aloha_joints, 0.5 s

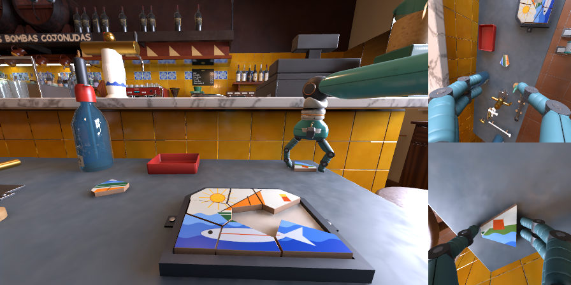R joints 92 53 -59 61 81 -89 -35, 642 -286 16, 1 1 -100, 48 88 1, 71, tips 0 -45 145, 12 43 146, -12 44 147. L joints 126 94 -50 132 -69 102 -103, 381 245 334, 44 2 -90, -90 -9 -44, 61, tips 0 40 146, 12 -38 146, -12 -38 147. Torso joints 404. Base. Camera 191 2 186, 98 2 -21, 2 -100 0
[2.192, 1.639, -0.870, 2.309, -1.212, 1.788, -1.794, 0.48, 0.000, 0.040, 0.146, 0.012, -0.038, 0.146, -0.012, -0.038, 0.147, 1.601, 0.933, -1.038, 1.060, 1.409, -1.545, -0.618, 0.57, 0.000, -0.045, 0.145, 0.012, 0.043, 0.146, -0.012, 0.044, 0.147, 0.404, 0.000, 0.000, 0.000]

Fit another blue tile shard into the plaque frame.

[2.192, 1.638, -0.870, 2.309, -1.212, 1.789, -1.794, 0.49, 0.000, 0.039, 0.146, 0.012, -0.039, 0.146, -0.012, -0.038, 0.147, 1.603, 0.933, -1.039, 1.060, 1.408, -1.551, -0.616, 0.49, 0.000, -0.040, 0.145, 0.012, 0.039, 0.146, -0.012, 0.039, 0.147, 0.404, 0.000, 0.000, 0.000]
